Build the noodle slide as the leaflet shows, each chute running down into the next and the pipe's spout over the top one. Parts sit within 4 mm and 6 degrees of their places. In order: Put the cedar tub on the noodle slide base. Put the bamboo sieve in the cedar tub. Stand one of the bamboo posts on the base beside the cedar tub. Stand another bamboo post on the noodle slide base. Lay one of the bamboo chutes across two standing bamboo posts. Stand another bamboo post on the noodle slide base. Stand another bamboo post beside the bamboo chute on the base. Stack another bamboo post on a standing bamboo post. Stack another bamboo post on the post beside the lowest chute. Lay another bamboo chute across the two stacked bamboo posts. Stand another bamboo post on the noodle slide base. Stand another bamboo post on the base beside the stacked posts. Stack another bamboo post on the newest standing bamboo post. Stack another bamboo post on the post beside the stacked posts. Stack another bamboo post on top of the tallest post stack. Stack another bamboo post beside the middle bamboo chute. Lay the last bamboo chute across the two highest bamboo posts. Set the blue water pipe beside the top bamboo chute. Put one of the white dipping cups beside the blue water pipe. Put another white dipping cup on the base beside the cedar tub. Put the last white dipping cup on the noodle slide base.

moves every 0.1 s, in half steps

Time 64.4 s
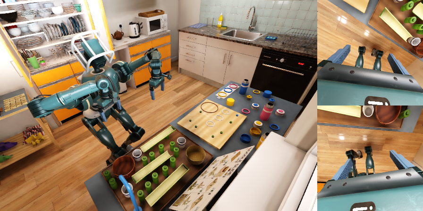C539 R421656422500600500448500415110e353613393 L487658470499600501447500415110e483615544

hold
R500496500 L500496500
R500482500e500482500 L500484500e500482500
R500466500e500464500 L500466500e500464500
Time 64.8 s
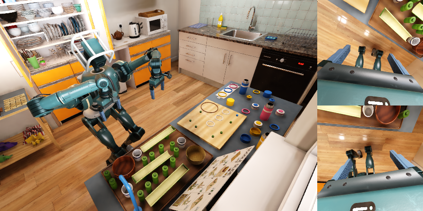C539 R421655422500600500448500415110e353612393 L488657470499600501447500415110e483614544

R500452500e500454500 L500452500e500454500
R500446500e500454502 L500444500e498452498
R500450500e500456502 L500450500e498456498
R500456500e500458500 L500456500e500458500
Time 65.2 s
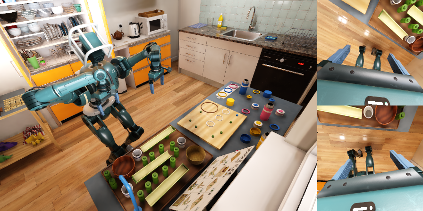C539 R421644422500600500448500415110e353602393 L488646470499600501447500415110e482604543

R500460500e500458500 L500462500e502458500
R500458500e500456500 L500458500e500456500
R500460500e500458500 L500460500e500458500
R500470500e500462498 L500470500e502462502
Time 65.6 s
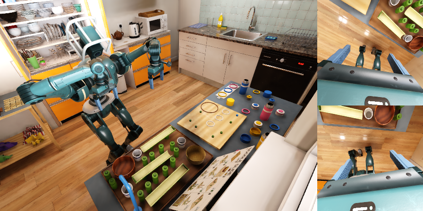C539 R421635422500600500448500415110e353593393 L487636470499600501447500415110e482595544

hold
hold
hold
hold
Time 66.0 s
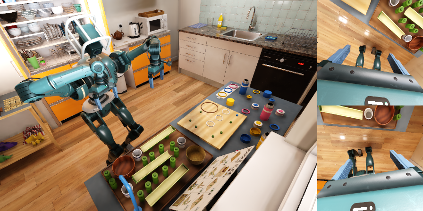C539 R421634422500600500448500415110e353591392 L488636470499600501447500415110e483593544

hold
L500498500
B502502501
B506506502
B510512503
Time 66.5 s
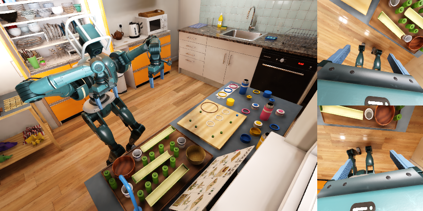C539 R422634422500600500448500415110e355591393 L488635470500600501447500415110e484593544

B514516505
B517520506
B521523507
B524527508
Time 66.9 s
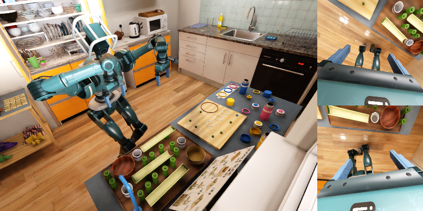C539 R434634426500600500449500414110e366591396 L499636475499600501449500414110e493593549

B527531509
B529534510
B530535511
B532537512
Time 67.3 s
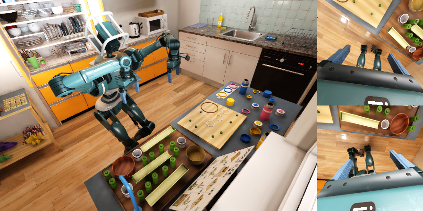C539 R452634433500600500451500413110e387591401 L516636483499600501451500413110e510593558

B533538512
B535540512
B534540512
B534540512
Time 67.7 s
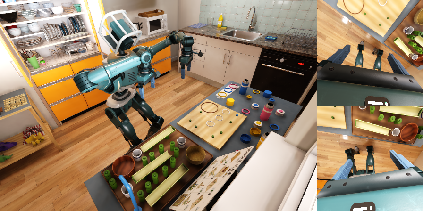C539 R478634443500600500455500411110e412591408 L540636496499600501454500411110e529593569

B534539512
B533537511
B531535511
B529533510
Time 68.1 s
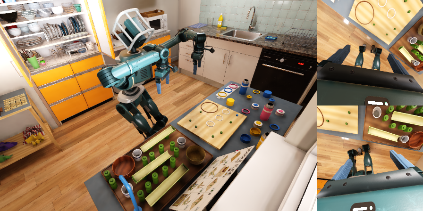C539 R500634453500600500458500409110e436591415 L561636508499600501457500410110e547593581

B527531510
B524528508
B521524507
B518520506
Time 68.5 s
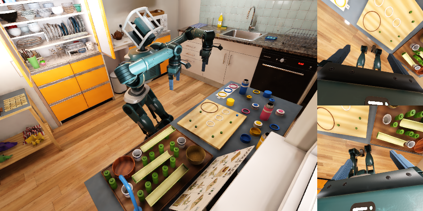C539 R517634461500600500460500408110e453591422 L576636517499600500459500409110e560593590

B514516505
B510512504
B506508503
hold
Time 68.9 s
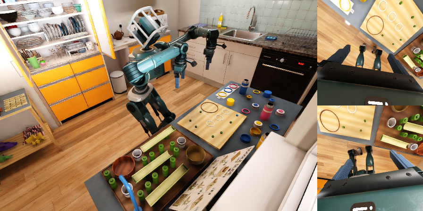C539 R525634465500600500461500408110e461591425 L583636522499600500461500408110e566593594

hold
hold
hold
hold
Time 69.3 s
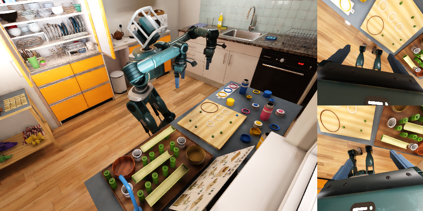C539 R524634465500600500461500408110e461591425 L583636522499600501461500408110e566593594

R490508484500506500500 L496500524500496500500
R476518464500512500500 L491500550500494500500
R463530442502518500500 L487498574500492500500
R455542429502522500500 L485500586500490500500
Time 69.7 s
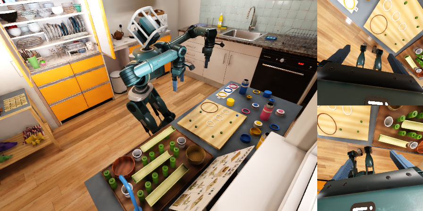C539 R520637458500600500455500411110e455596422 L581636531499600500464500407110e566593603

R447550421500526500500 L483500592500488500500
R443552421500528498500e418572483 L483500594500488500500e481508592
R441552421500528498500 L483500594500488500500e477510588
R441552423500526496500 L483500594502488502500e473514586
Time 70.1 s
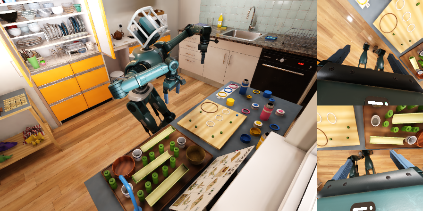C539 R509648441501600501438502422110e438612418 L578636550500600500472500404110e563595623

R439552423496526492500 L485500592502488502500
R439552425494528486500 L485500592500488502500
R437552427492528486500 L483500592500488500500
R433552427492526486500 L483500594502488500500
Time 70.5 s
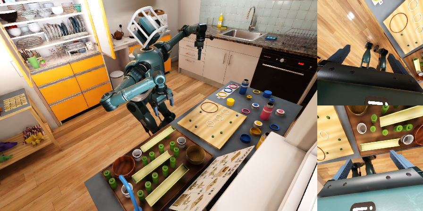C539 R497658427509600498426505433110e421633421 L575636567499600500480499402110e556601640

R431552429492526488500e423574553 L485500592502490500500
R429552431490528492460e419544559 L485500592500490500500
R425550433490528494460e421518563 L483500594500488500500
R425548437492526496460e429502561 L485502590502488500500
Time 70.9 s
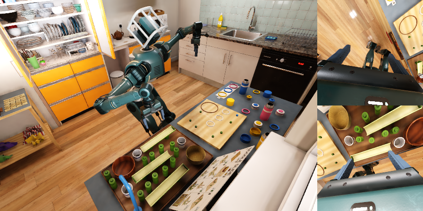C539 R483669413515598490415508448100e404645433 L571635587500600499488499401110e547609655

R429544443496524498460 L487502572502490502500
R437538451498522500460 L491500552502494502500e466516530
R439540455500522502460 L494500538500496500500e468504522
R429546455502524504460 L496498520e478498514
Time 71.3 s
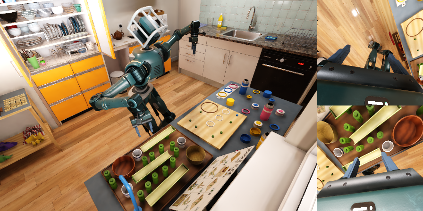C539 R466679400514598485407508465060e395647443 L568636602499600500494500400110e539614662

R419550453504526504462 L498500506e494498502
R415552453508526504500
R413552455510526504500
R413552459512526502500e492506516
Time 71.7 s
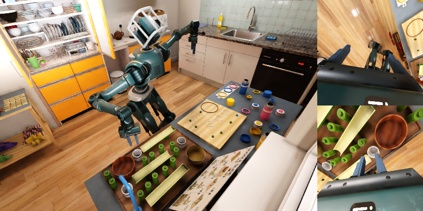C539 R449690391508599488402506484024e391648449 L568636602499600500494500400110e538614662

R410552461514528502500e494506512
R410552463514528502500e498504506
R410552465514526502500e502506500
R414552467510526500500
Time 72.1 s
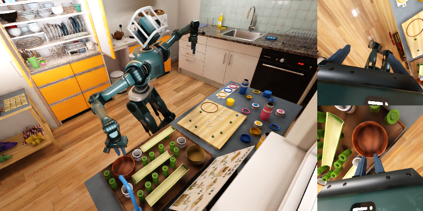C539 R432699384506600496400506502022e391650451 L568636602499600500494500400110e538614662

R424552473504522500500
R450548481500514500500
R474544492500508500500
R492526496
